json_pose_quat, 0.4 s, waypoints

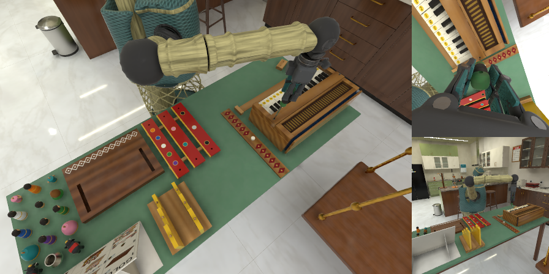R 663 -432 318, -1 1 -100, 7 -100 -1, 30. Base. Camera 481 -998 890, -12 47 -87, 97 23 -1
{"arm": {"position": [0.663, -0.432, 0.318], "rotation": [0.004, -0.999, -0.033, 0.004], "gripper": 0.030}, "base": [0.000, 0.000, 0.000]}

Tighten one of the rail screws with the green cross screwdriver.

{"arm": {"position": [0.662, -0.437, 0.316], "rotation": [0.002, -0.914, 0.405, 0.001], "gripper": 0.000}}
